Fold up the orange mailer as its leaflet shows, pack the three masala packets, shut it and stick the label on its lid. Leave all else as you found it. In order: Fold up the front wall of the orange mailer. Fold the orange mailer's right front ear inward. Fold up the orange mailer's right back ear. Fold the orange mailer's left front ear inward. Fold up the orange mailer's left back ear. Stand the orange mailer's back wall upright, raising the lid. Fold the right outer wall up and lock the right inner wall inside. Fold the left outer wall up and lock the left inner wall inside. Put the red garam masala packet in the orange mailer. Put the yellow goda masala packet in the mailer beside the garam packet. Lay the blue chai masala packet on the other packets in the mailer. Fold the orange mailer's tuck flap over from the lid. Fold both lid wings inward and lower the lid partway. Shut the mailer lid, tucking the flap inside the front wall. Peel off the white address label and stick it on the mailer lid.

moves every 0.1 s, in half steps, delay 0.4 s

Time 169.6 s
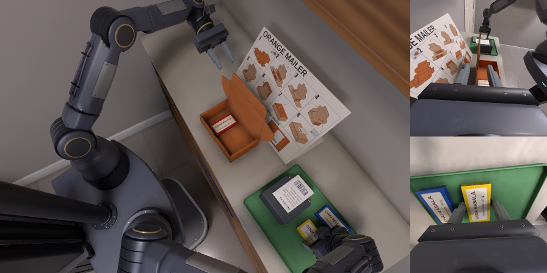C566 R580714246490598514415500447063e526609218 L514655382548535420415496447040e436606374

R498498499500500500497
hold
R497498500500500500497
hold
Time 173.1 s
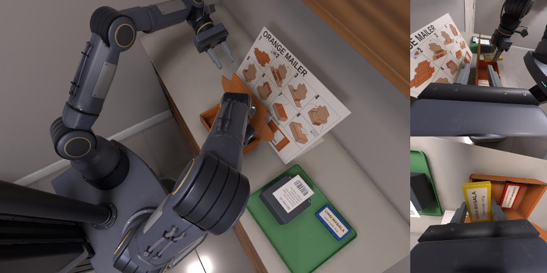C566 R520689331512599505440503580054e499585266 L514655382548535420415496447040e436606374

R506566499
R503548500503500500512
R501528498
R501512498
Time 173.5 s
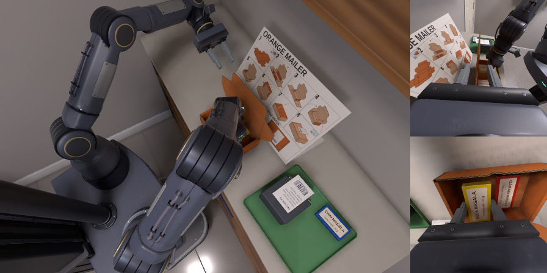C566 R520707338515599508447501585054e500593279 L514655382548535420415496447040e436606374

R500500497
R500498497
hold
hold
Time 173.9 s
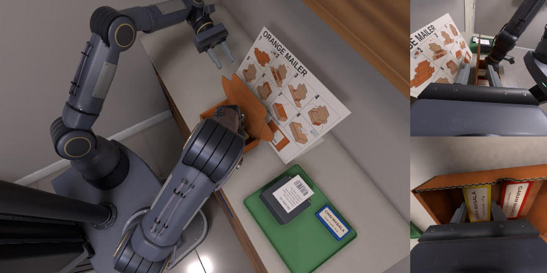C566 R521714338515598509447500585054e501596283 L514655382548535420415496447040e436606374

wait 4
R500500497
R501500496
hold
hold
hold
R497472498
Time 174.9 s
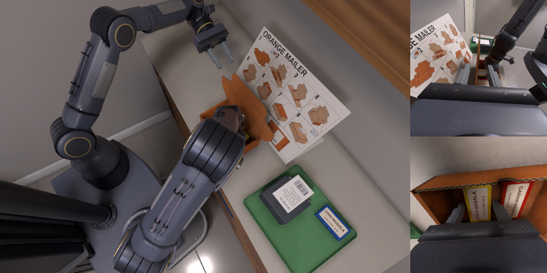C566 R521714338515598509447500585066e501596283 L514655382548535419415496447040e436606374

R495442496
R493416492500498500500e496464451
R500408484499494502500
R530426460497480500500
